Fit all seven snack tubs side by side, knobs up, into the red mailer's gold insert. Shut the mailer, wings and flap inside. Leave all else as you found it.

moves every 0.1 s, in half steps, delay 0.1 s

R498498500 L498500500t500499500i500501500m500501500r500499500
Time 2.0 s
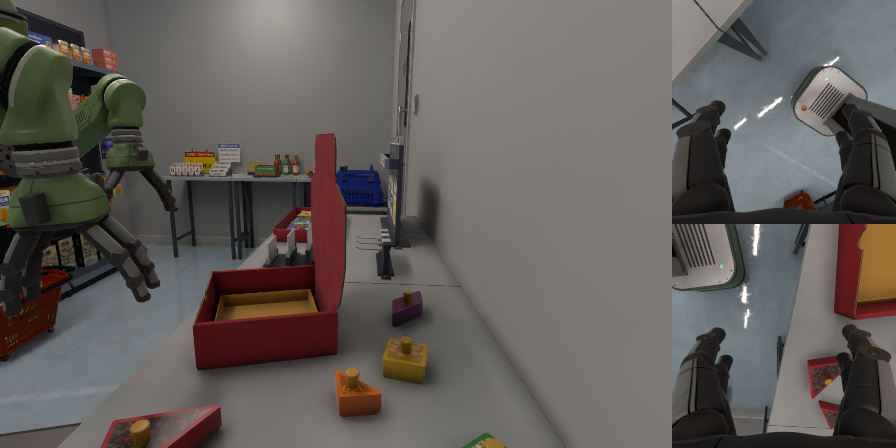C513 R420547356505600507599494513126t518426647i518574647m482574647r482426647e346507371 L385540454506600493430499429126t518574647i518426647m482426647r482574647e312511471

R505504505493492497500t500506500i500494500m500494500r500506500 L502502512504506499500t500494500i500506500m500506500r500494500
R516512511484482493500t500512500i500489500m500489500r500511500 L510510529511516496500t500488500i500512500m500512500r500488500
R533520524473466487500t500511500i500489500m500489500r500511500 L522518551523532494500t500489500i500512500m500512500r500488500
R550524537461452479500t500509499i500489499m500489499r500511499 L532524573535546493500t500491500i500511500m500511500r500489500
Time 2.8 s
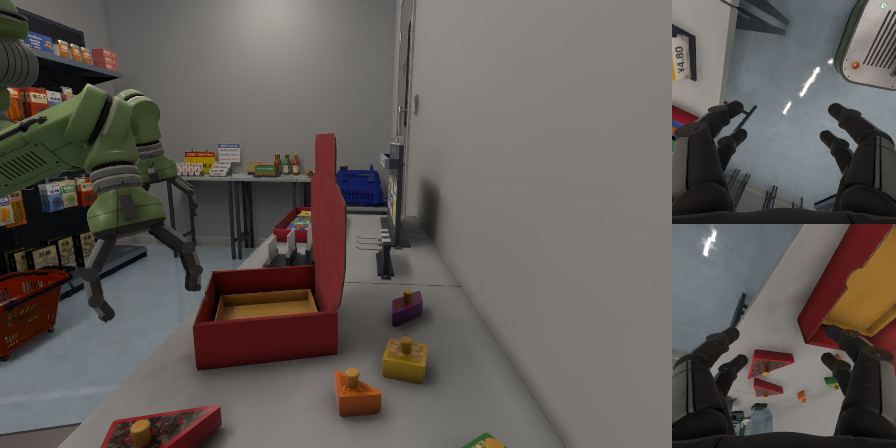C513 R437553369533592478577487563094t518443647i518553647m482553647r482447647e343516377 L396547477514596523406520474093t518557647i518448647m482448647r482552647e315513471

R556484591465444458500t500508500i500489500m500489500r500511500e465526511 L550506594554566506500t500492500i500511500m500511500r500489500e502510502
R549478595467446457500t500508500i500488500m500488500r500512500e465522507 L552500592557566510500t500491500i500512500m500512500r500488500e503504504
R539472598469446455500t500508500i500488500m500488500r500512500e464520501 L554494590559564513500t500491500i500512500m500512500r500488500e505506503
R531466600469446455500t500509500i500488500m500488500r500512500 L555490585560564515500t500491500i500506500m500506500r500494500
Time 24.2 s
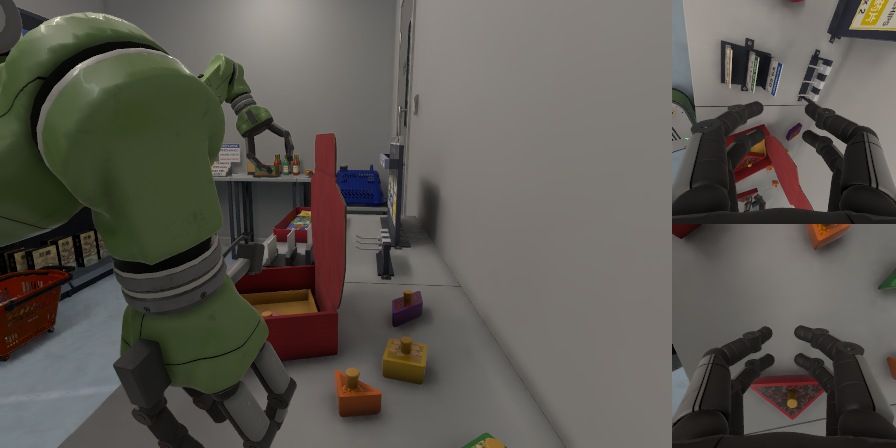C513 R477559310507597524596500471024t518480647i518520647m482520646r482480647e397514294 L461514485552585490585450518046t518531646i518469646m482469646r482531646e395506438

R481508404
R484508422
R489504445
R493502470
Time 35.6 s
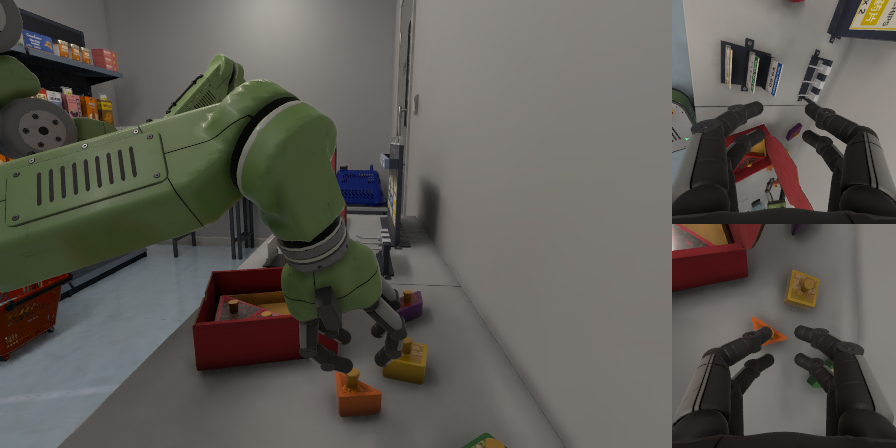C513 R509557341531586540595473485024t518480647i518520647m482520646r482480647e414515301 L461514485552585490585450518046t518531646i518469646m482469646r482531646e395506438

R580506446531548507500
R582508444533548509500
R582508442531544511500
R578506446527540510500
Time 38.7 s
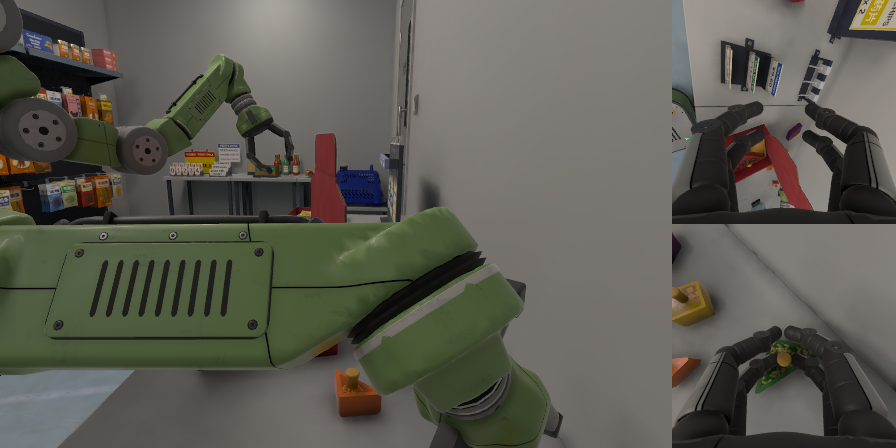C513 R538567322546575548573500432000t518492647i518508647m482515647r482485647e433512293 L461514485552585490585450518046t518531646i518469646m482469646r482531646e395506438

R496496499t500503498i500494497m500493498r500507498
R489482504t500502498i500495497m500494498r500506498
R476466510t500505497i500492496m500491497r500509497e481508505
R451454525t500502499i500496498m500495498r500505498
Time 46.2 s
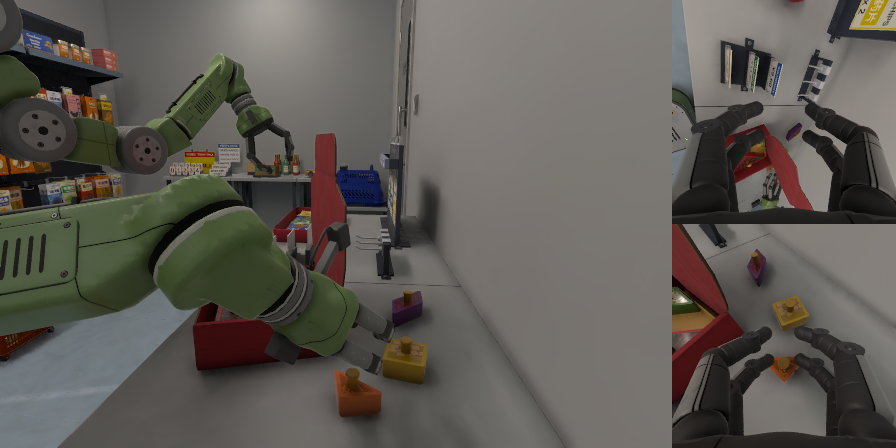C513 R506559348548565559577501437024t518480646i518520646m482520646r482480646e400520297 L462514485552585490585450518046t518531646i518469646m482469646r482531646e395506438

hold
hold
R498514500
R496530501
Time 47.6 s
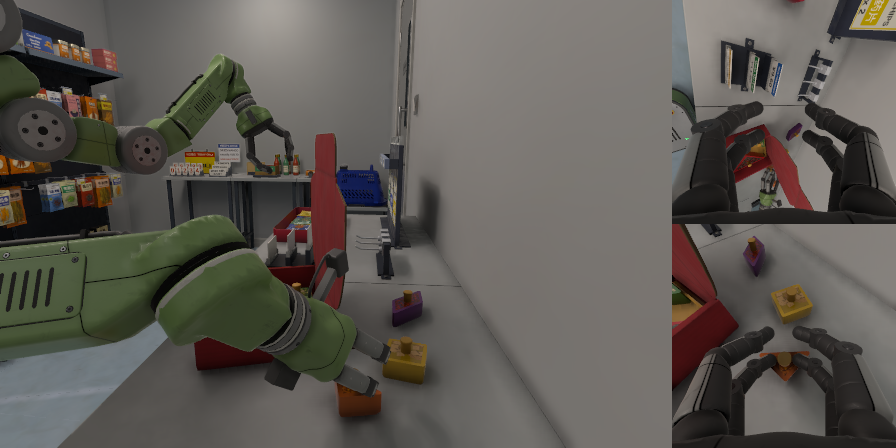C513 R506566349548565559577500437018t518483646i518517646m482517646r482483646e400522297 L461514485552585490585450518046t518531646i518469646m482469646r482531646e395506438

Rt500504500i500496500m500496500r500505500
Rt500504500i500496500m500501500r500500499
Rt500504501i500496501m500501500r500499500
Rt500504500i500496500
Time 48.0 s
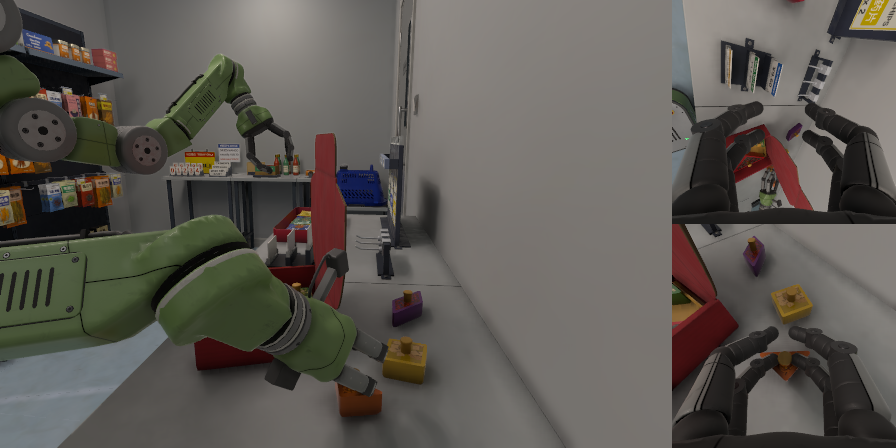C513 R506566349548565559577500437009t518487646i518513646m482516647r482486647e400522297 L461514485552585490585450518046t518531646i518469646m482469646r482531646e395506438

Rt500505500i500495500
Rt500505500i500494500
Rt500505500i500495500
Rt500503499i500495498m500493498r500507498
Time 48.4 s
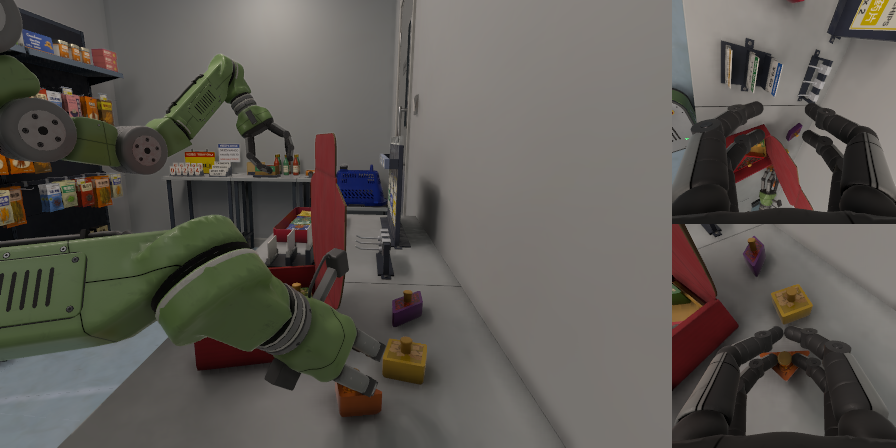C513 R506566349548565559577501437000t518492646i518508647m482516647r482485647e400522297 L461514485552585490585450518046t518531646i518469646m482469646r482531646e395506438

Rt500506497i500491495m500488496r500512496
R498496498t500503498i500494497m500492498r500508498
R498478500r500507498
R491458503
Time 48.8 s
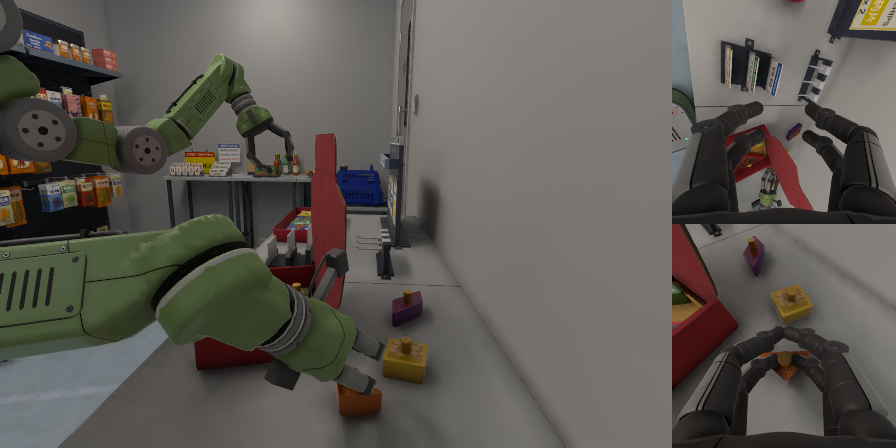C513 R506566349548566559577501437000t518494647i518506646m482514646r482487647e400522297 L462514485552585490585450518046t518531646i518469646m482469646r482531646e395506438

R473438514500498500500
R453428527500496500500
R433430538500496500500
R419442548500492500500i500495498
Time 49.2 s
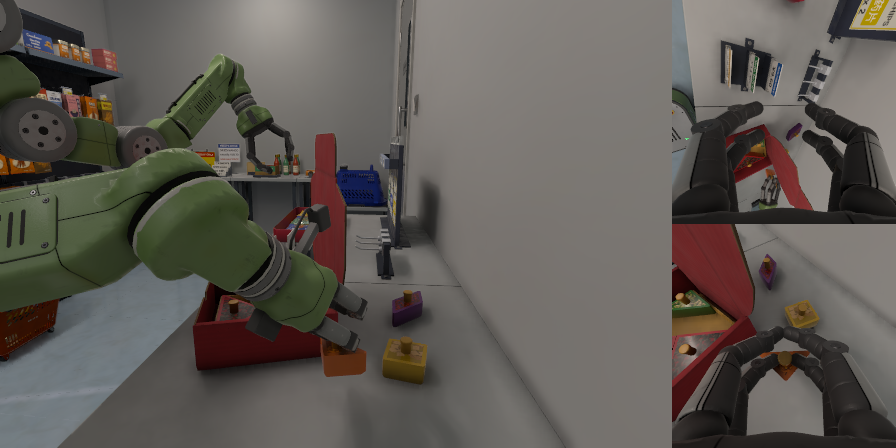C513 R499553353547565559578500438000t518494646i518506647m482514647r482487647e396519297 L462514485552585490585450518046t518531646i518469646m482469646r482531646e395506438

R414456553500482500500
R416464555500472500500
R422474558502466500500
R427482563502462500500
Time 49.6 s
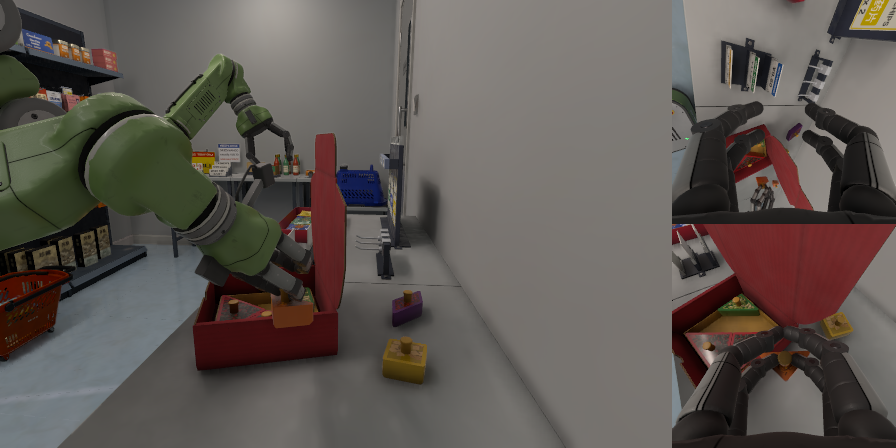C513 R482544365539566565586499449000t518494646i518506647m482514647r482487647e387517295 L461514485552585490585450518046t518531646i518469646m482469646r482531646e395506438

R432490568502460502500i500496498
R439498573500458502500
R447508578500458500500t500502499
R454514586502460500500
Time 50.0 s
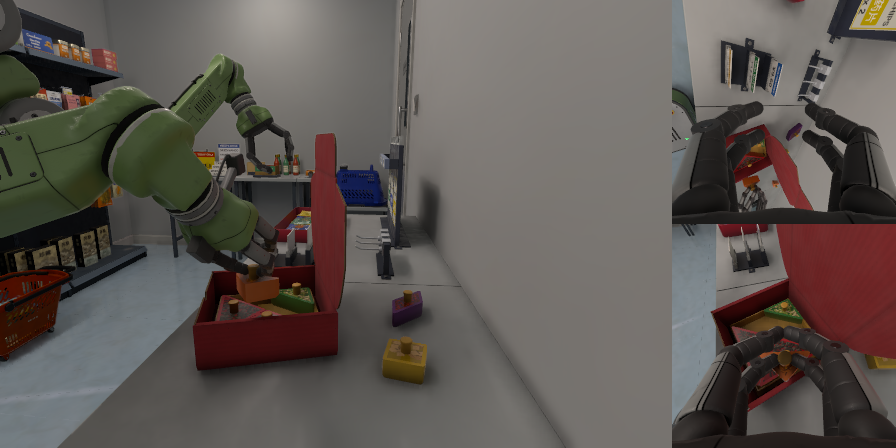C513 R468543380519566573597500475000t518494646i518507646m482514647r482487647e388516297 L461514485552585490585450518046t518531646i518469646m482469646r482531646e395506438

R461522591502460500500
R466526594502460500500
R468530594500464500500t500502498
R471530589500468500500
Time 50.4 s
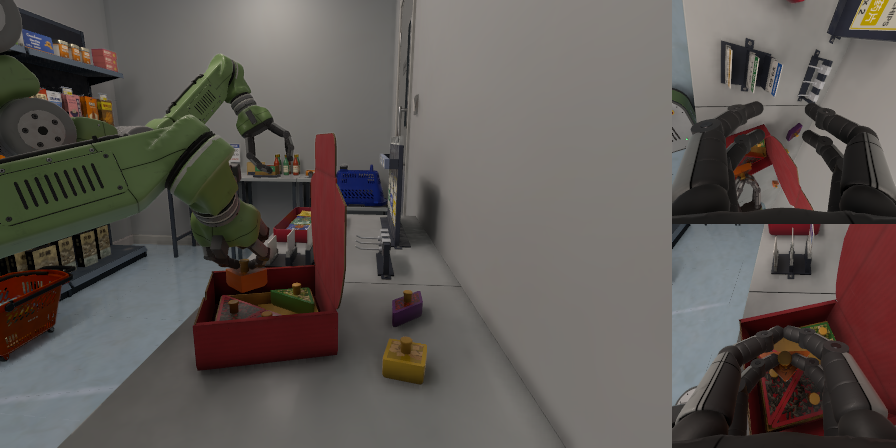C513 R460548399498566575600500502000t518494646i518506646m482514647r482487647e397516305 L462514485552585490585450518046t518531646i518469646m482469646r482531646e395506438

R477526569502474500500
R484520546502482500500
R491510521
hold
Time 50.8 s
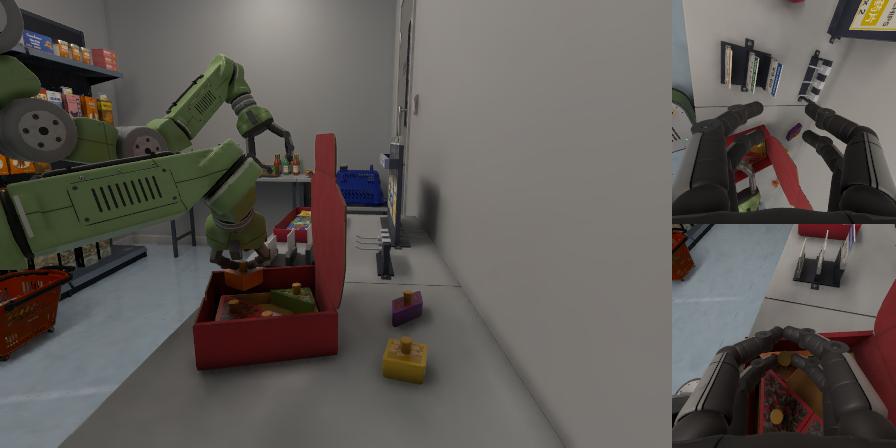C513 R455553413486566574598500519000t518493646i518506646m482514647r482487647e406515314 L462515485552585490585450518046t518531646i518469646m482469646r482531646e395506438

R498498498
hold
hold
hold
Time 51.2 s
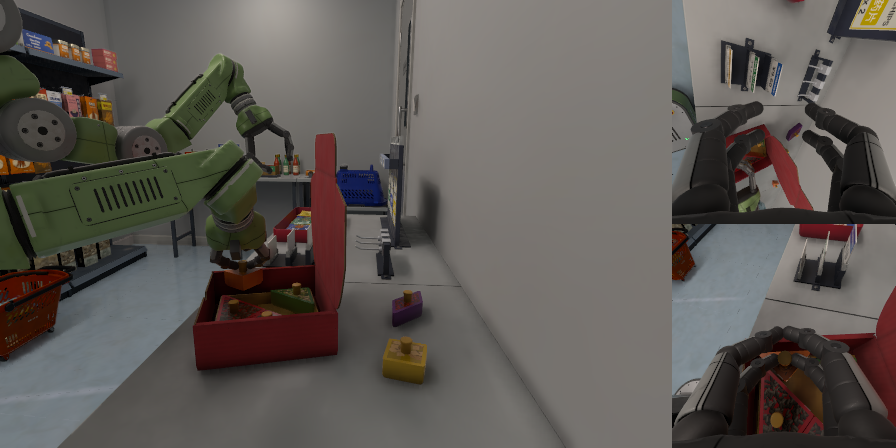C513 R455553413486565574598500519000t518493646i518506646m482514647r482487647e406515315 L461514485552585490585450518046t518531646i518469646m482469646r482531646e395506438

R498512498500498500500
R499524496498498502500
R501532496
R500532498
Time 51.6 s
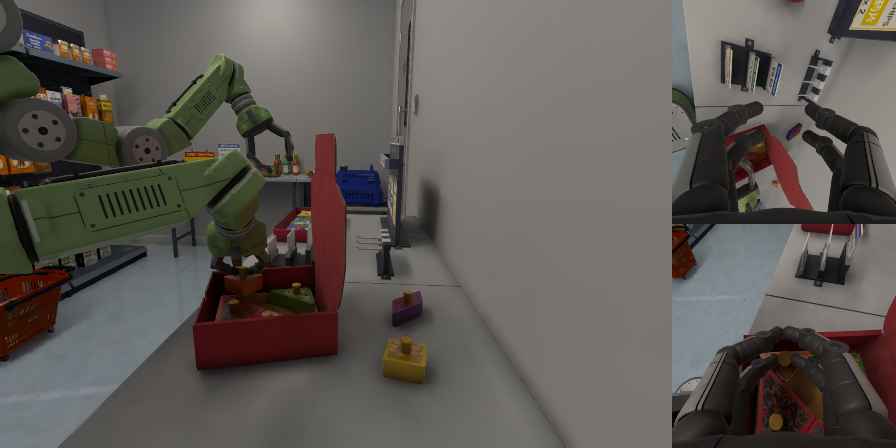C513 R455557413485566573598501520000t518493646i518506646m482514647r482487647e406515315 L461514485552585490585450518046t518531646i518469646m482469646r482531646e395506438

R498532498
R498526498
R498520498
R498516498
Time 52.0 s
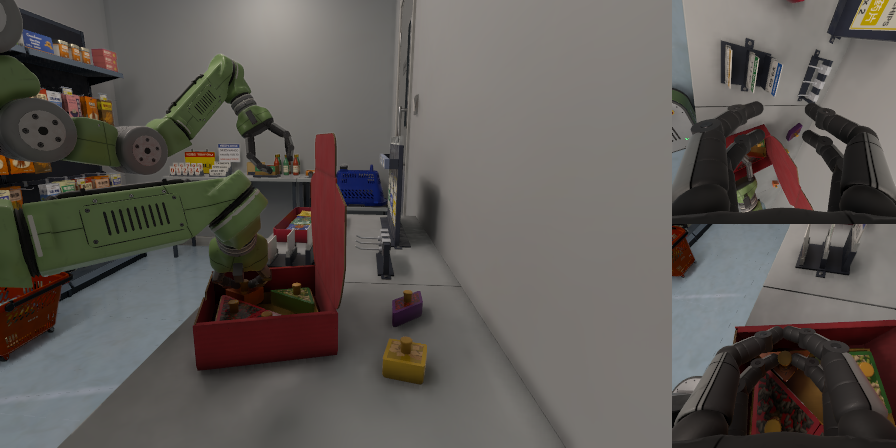C513 R455564413485566573598501519000t518493646i518506646m482514647r482487647e407517315 L462514485552585490585450518046t518531646i518469646m482469646r482531646e395506438

hold
R498502498
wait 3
Rm500494498
Rt500498500i500501500m500497499r500503499
Rt500491500i500509500m500502499r500497499
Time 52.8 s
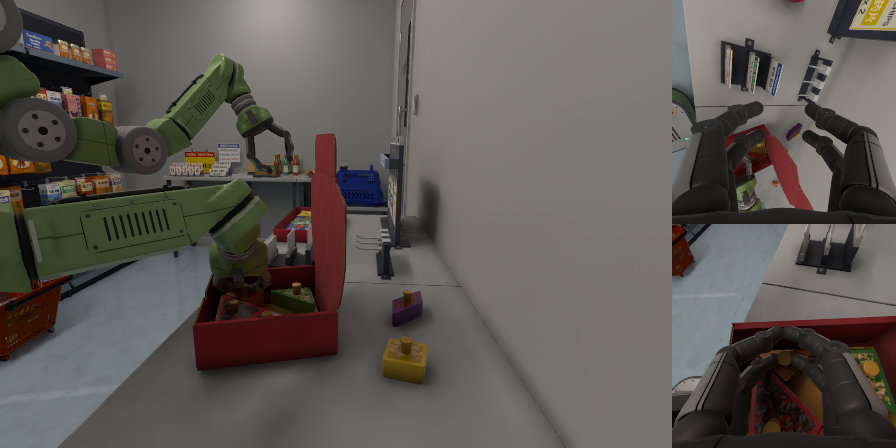C513 R455565413485566573598501519000t518493646i518506646m482514647r482487647e407518316 L461514485552585490585450518046t518531646i518469646m482469646r482531646e395506438

Rt500487501i500515501m500505500r500493500
Rt500488501m500506500r500493500
hold
Rt500498500m500502500r500498500
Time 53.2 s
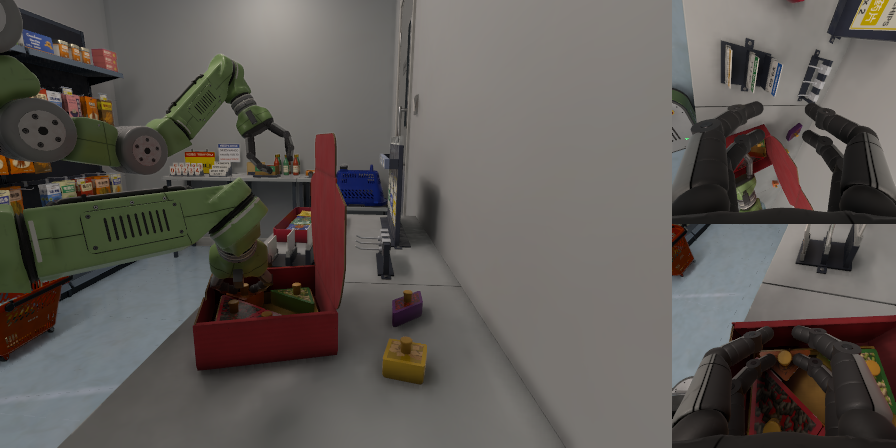C513 R455565413485566573598501519022t518480647i518518647m482519646r482481647e407518315 L462514485552585490585450518046t518531646i518469646m482469646r482531646e395506438

Ri500503500
R498494498t500501500i500501500
R498478498
R503462492500502500500
R515454472498508502500i500499500
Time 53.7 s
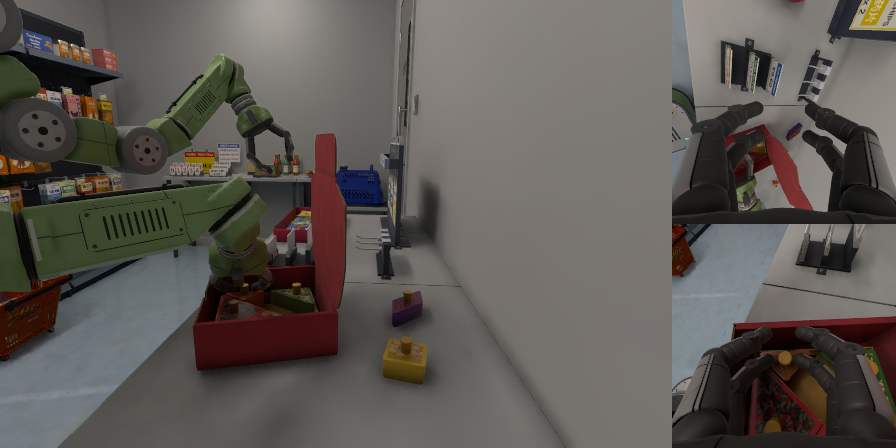C513 R455564412485566573598501519025t518480647i518521647m482520646r482480647e407517315 L462514485552585490585450518046t518531646i518469646m482469646r482531646e395506438

R526458450493512503500
R538468429485518504500e499492480 Le502498500
R545480420479524505500
R545490422473524504500
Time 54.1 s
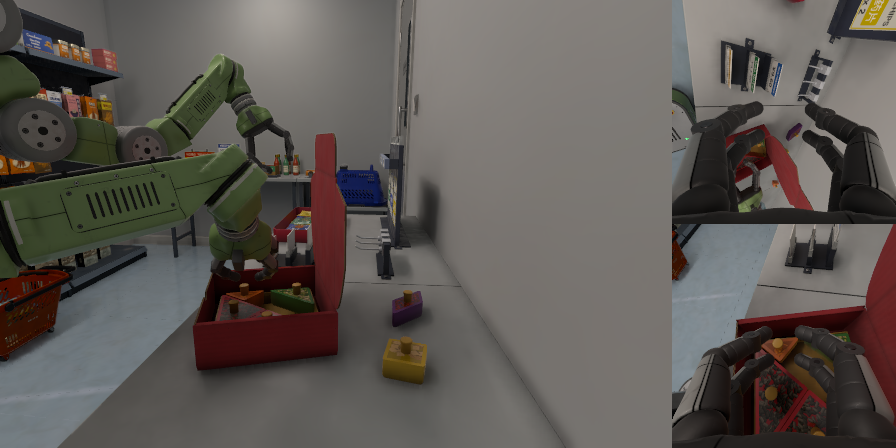C513 R461556403490570571599503511024t518480647i518520647m482520646r482480647e406515312 L461514485552585490585450518046t518531646i518469646m482469646r482531646e395506438

R540494431469522501500
R537496437468522499500
R534500439468522497500
R537500435468522497500
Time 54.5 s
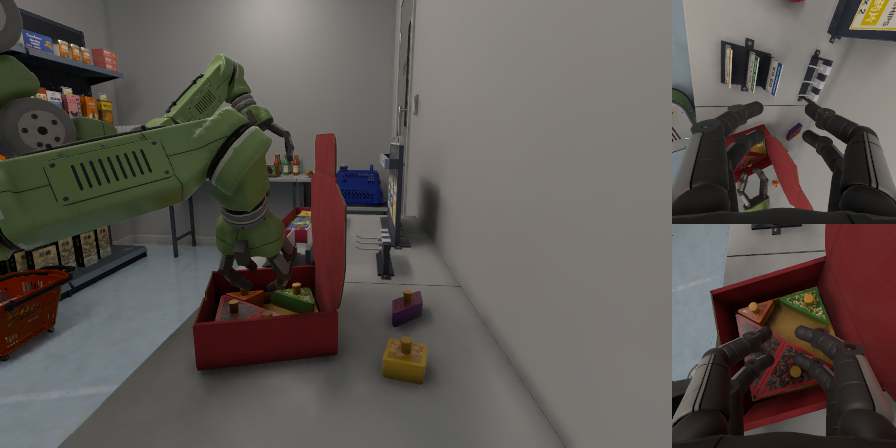C513 R470555388500582557600505493024t518480647i518520647m482520646r482480647e406512310 L462514485552585490585450518046t518531646i518469646m482469646r482531646e395506438

R540500428470520497500
R546500416478514498500
R549504409488508498500
R552502403
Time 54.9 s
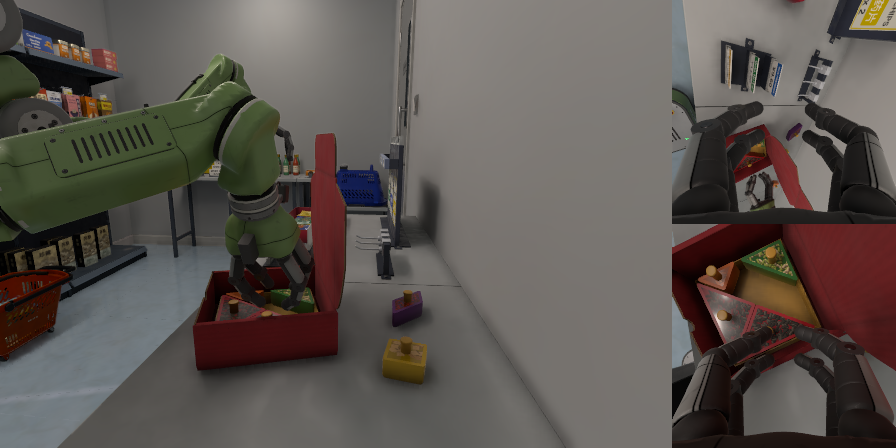C513 R479555373508592539598501479024t518480647i518520647m482520646r482480647e408509309 L461514485552585490585450518046t518531646i518469646m482469646r482531646e395506438

R550504403498500500500
R550502403
R550502403
R550502403
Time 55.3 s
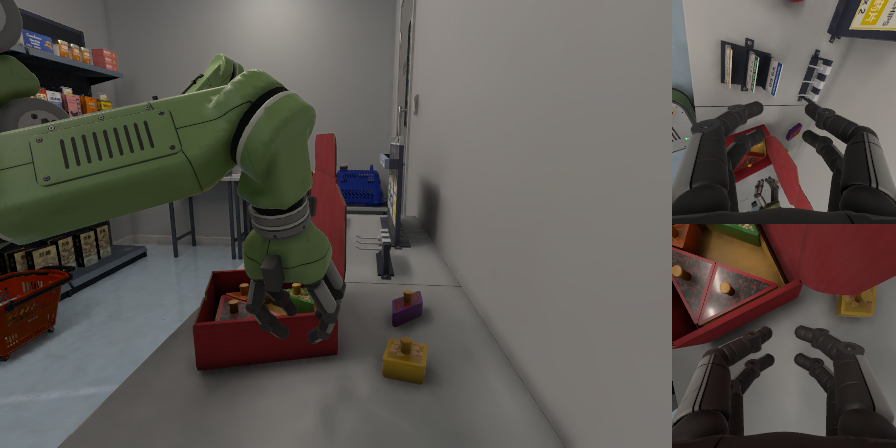C513 R489556355508593537597500478024t518480647i518520647m482520646r482480647e412508304 L462514485552585490585450518046t518531646i518469646m482469646r482531646e395506438

R550502403
R550502403
R551502401
R550504403
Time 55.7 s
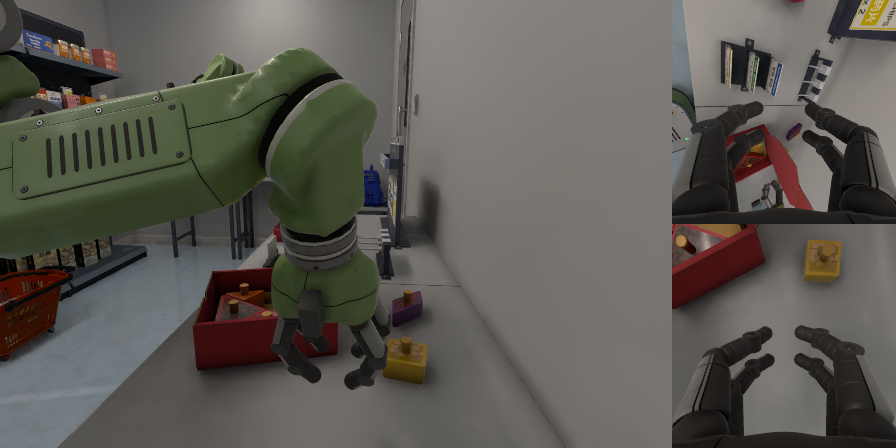C513 R501557333508593537598500478024t518480647i518520647m482520646r482480647e420506299 L461514485552585490585450518046t518531646i518469646m482469646r482531646e395506438

R548504403
R548504403
R548504403
R550504403
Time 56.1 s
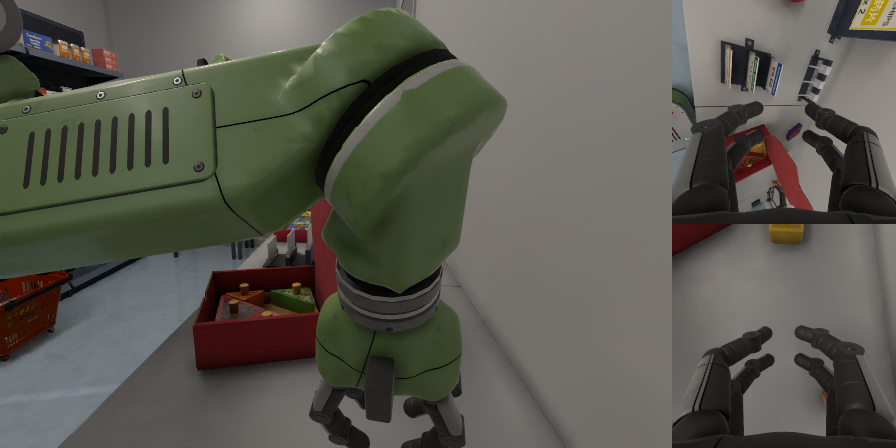C513 R512558312508593537598500478024t518480647i518520647m482520646r482480647e429503292 L462514485552585490585450518046t518531646i518469646m482469646r482531646e395506438

R550504403
R548506406
R542506414
R531506432
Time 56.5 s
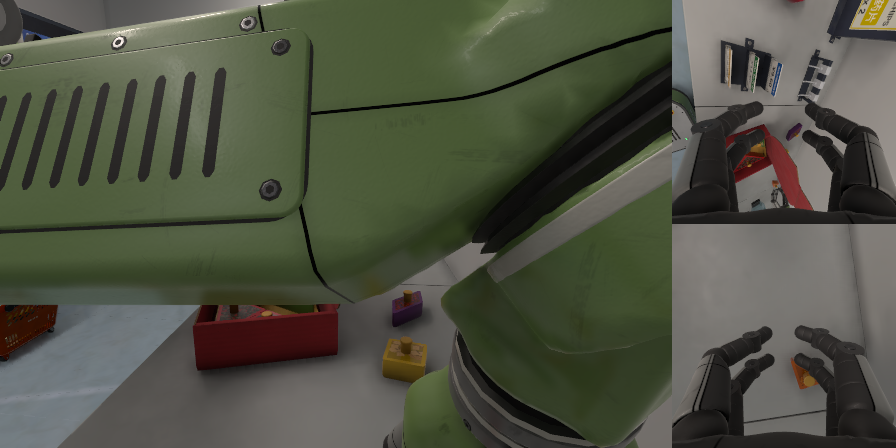C513 R521559295508592537598501478024t518480647i518520647m482520646r482480647e441498282 L462514485552585490585450518046t518531646i518469646m482469646r482531646e395506438

R522506453
R510504477
hold
hold
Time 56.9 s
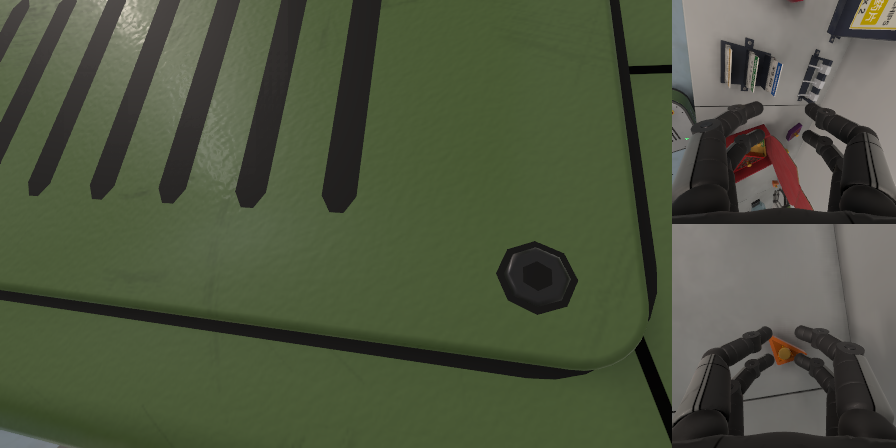C513 R528561282508593537598500478024t518480647i518520647m482520646r482480647e448493277 L462514485552585490585450518046t518531646i518469646m482469646r482531646e395506438

hold
hold
hold
R498500502
hold
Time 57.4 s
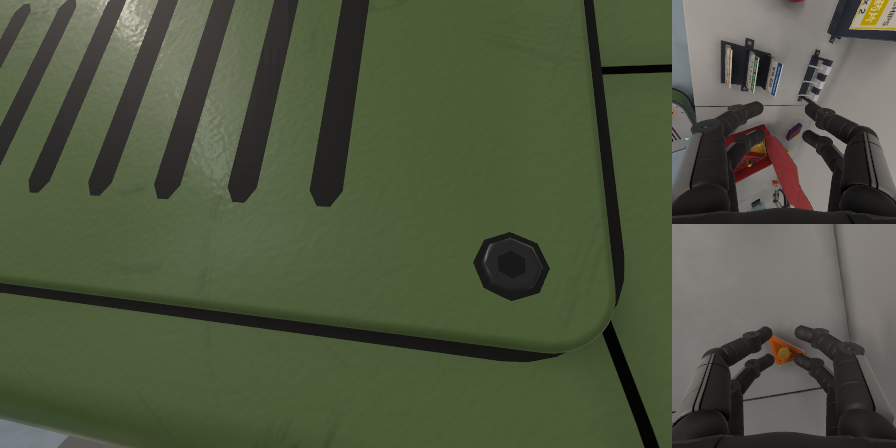C513 R528561282509593537597500478024t518480647i518520647m482520646r482480647e448494277 L462514485552585490585450518046t518531646i518469646m482469646r482531646e395506438

hold
hold
R498512500
R500526502
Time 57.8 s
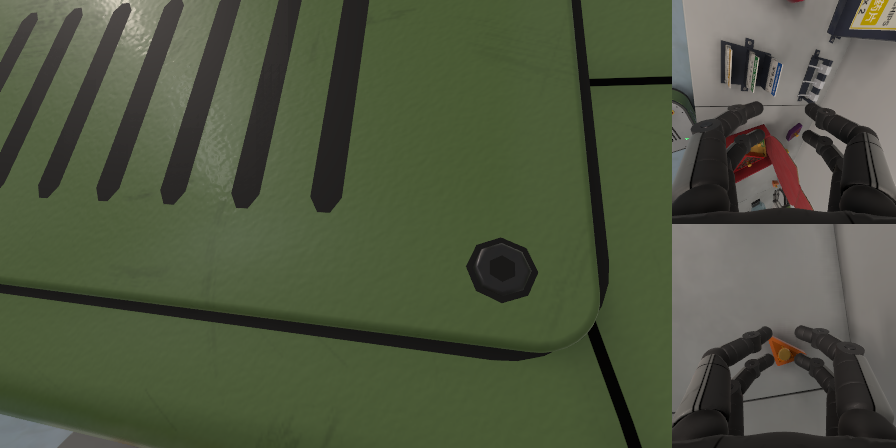C513 R528561282509593537597500478024t518480647i518520647m482520646r482480647e448494277 L462514485552585490585450518046t518531646i518469646m482469646r482531646e395506438

R498532502
R498528500
R496516499
hold
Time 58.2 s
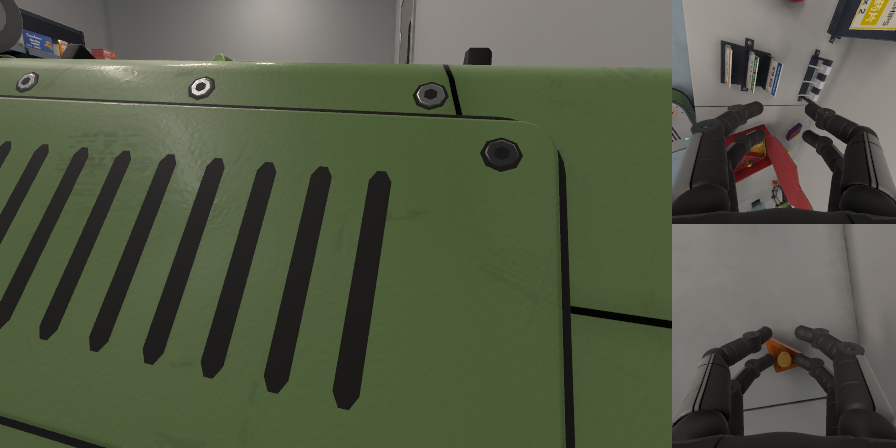C513 R528568283508593537597500478024t518480647i518520647m482520646r482480647e448496277 L462514485552585490585450518046t518531646i518469646m482469646r482531646e395506438

hold
R498498500
hold
Rt500503500i500497500m500498500r500503500
Rt500505500i500495500m500495500r500505500
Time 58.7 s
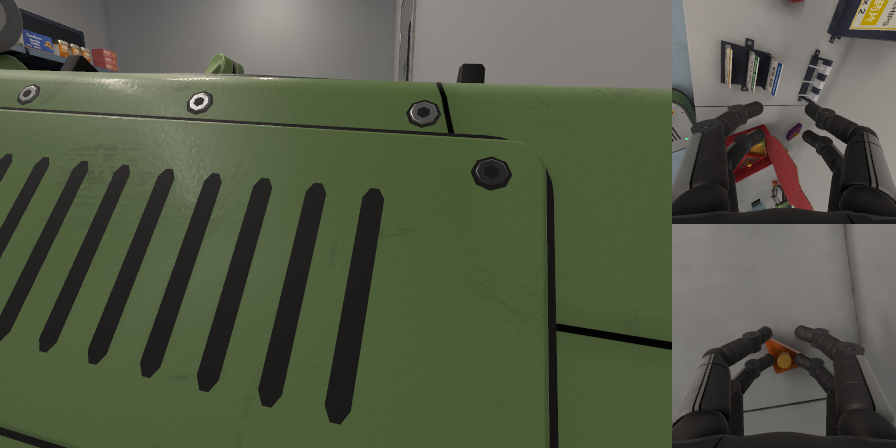C513 R528568283509593537597500478024t518480647i518520647m482520646r482480647e448496277 L461514485552585490585450518046t518531646i518469646m482469646r482531646e395506438

Rt500505500i500495500r500505500
Rt500505500i500495500m500495500r500505500
Rt500505500i500495500m500495500r500505500
Rt500505500i500495500m500495500r500505500
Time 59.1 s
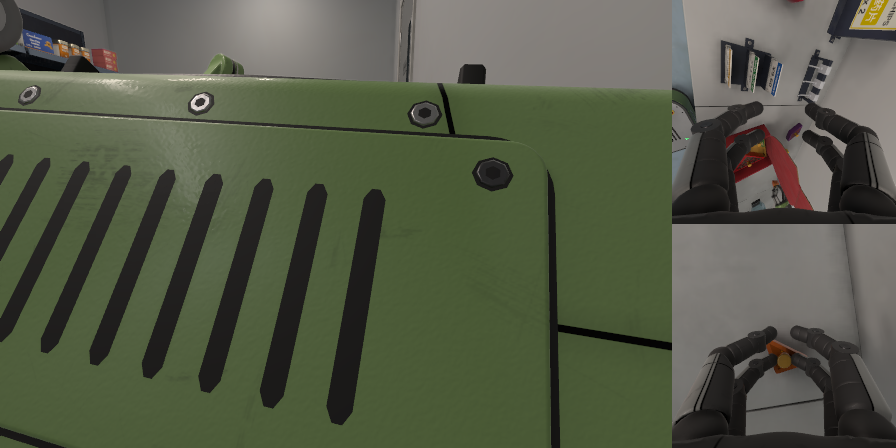C513 R528568283509593537597500478012t518486647i518515647m482515647r482485647e448496277 L462514485552585490585450518046t518531646i518469646m482469646r482531646e395506438

Rt500505500i500494500m500500499r500500499
Rt500505500i500494500m500501499r500500499
Rt500505500i500494500
Rt500501499i500498499m500498499r500503499
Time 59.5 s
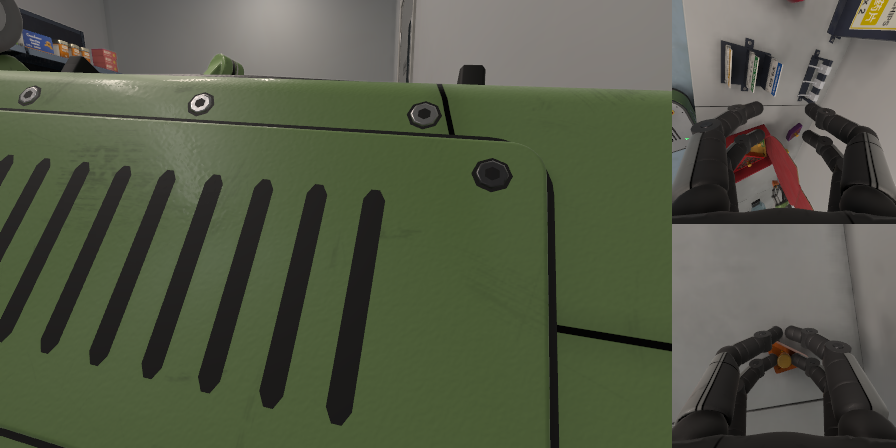C513 R528568283509593537597500478000t518492647i518508647m482516646r482485647e448496277 L462514485552585490585450518046t518531646i518469646m482469646r482531646e395506438

Rt500503498i500494497m500492498r500508498
Rt500504497i500493496m500490497r500510497
Ri500493496
Rt500502499i500497498m500495498r500505498
Ri500497499m500495499
hold
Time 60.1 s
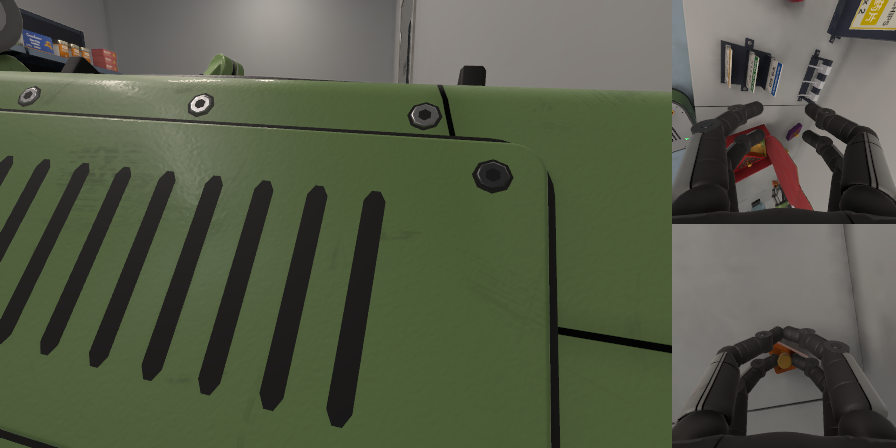C513 R528568283509593537597500478000t518493646i518506646m482514646r482487646e448496277 L462514485552585490585450518046t518531646i518469646m482469646r482531646e395506438

hold
hold
hold
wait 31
R496494499
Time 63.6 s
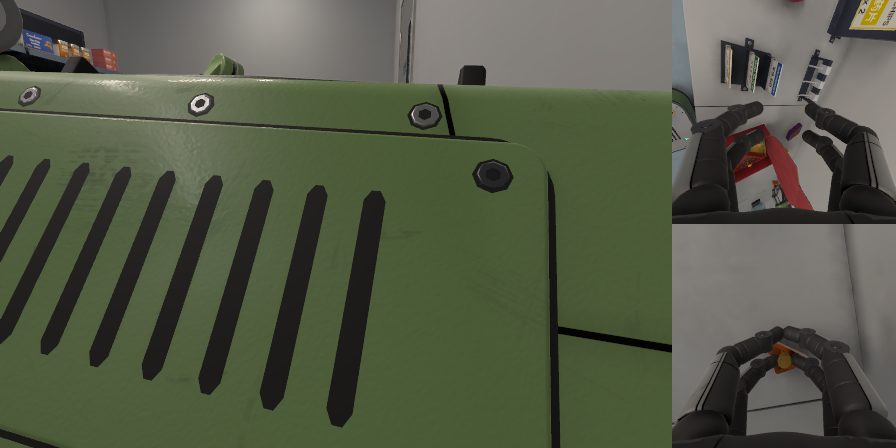C513 R528568283509593537597500478000t518493646i518506646m482514647r482487646e448496277 L462514485552585490585450518046t518531646i518469646m482469646r482531646e395506438

R493480507e493506505
R485466518e484510512
R467458543e463518526 Le502500500
R449458567
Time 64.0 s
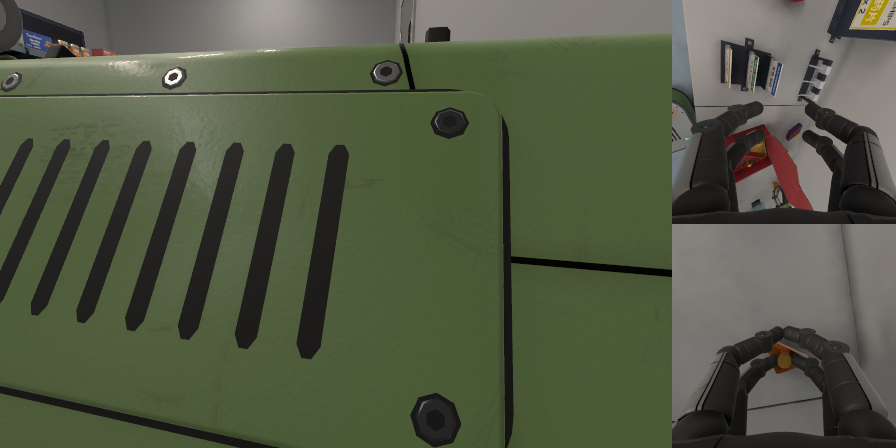C513 R527564284509593537597500478000t518493646i518506646m482514647r482487646e446497278 L462514485552585490585450518046t518531646i518469646m482469646r482531646e395506438

R436466583
R433472588
R434476593
R436478593
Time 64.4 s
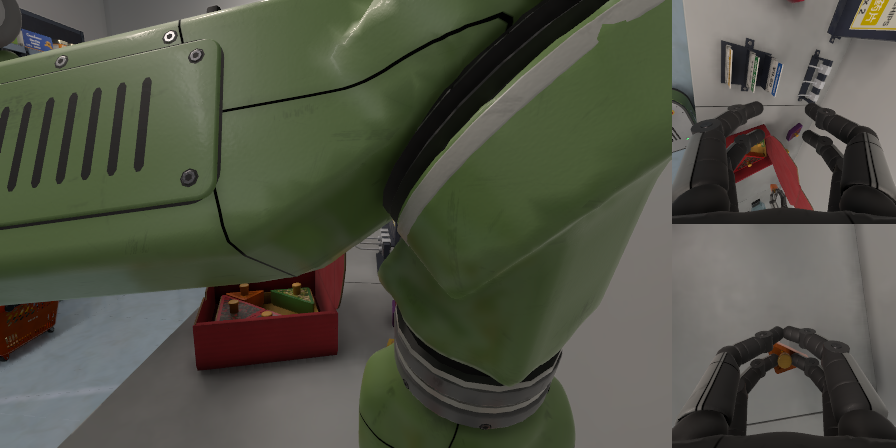C513 R515557300509593536597499477000t518493646i518506646m482514647r482487646e433503287 L461514485552585490585450518046t518531646i518469646m482469646r482531646e395506438

R440480594
R443480598
R447482601
R451482603
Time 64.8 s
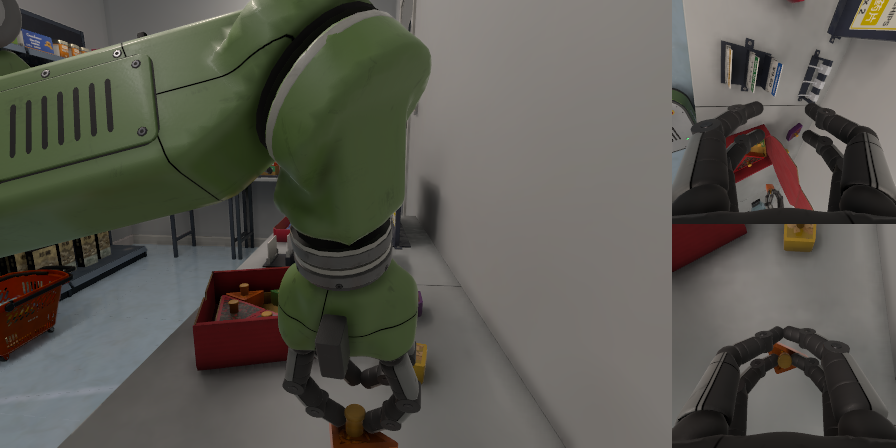C513 R503553320509593536597499477000t518493646i518506646m482514647r482487646e420505295 L462514485552585490585450518046t518531646i518469646m482469646r482531646e395506438

R455484604
R459484605502502502500
R463484603502510500500e485504532
R465484604502518500500
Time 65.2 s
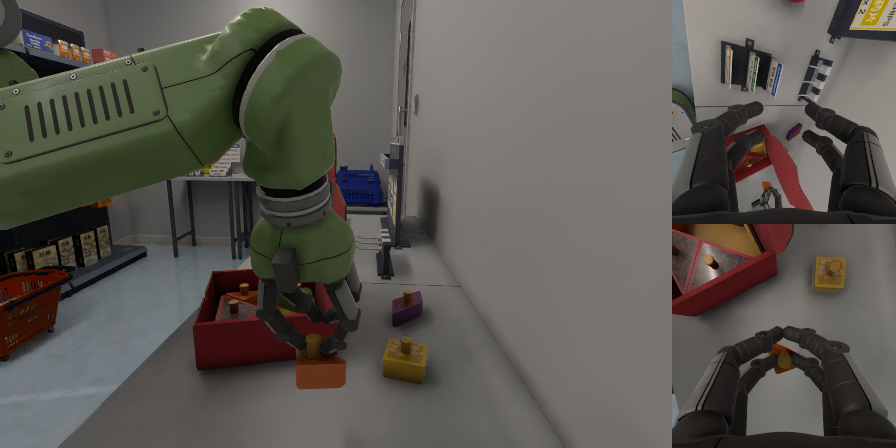C513 R494549342509593536597500477000t518493646i518506646m482514647r482487646e414505301 L461514485552585490585450518046t518531646i518469646m482469646r482531646e395506438

R467486604502526500500
R470484607502534500500
R473488603500538500500
R474492599500540500500
